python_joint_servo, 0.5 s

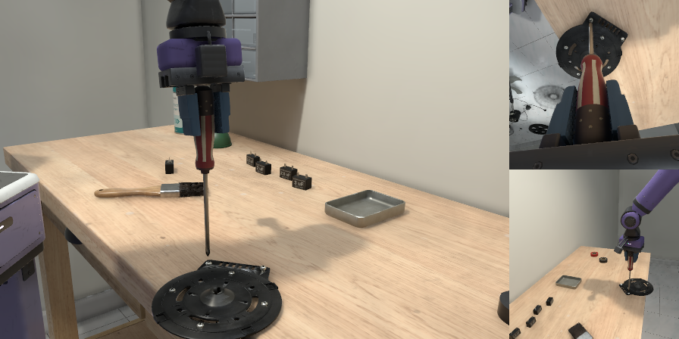R joints -6 21 19 122 -27 39 -79, 699 91 208, 10 -14 -99, 83 56 0, 27. Camera 836 -494 331, -12 95 -29, 99 13 1
arm.servo_j([-0.107, 0.365, 0.339, 2.130, -0.467, 0.686, -1.372])
arm.gripper.move(0.027)

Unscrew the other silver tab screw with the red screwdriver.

arm.servo_j([-0.246, 0.390, 0.161, 2.066, -0.231, 0.823, -0.549])
arm.gripper.move(0.018)
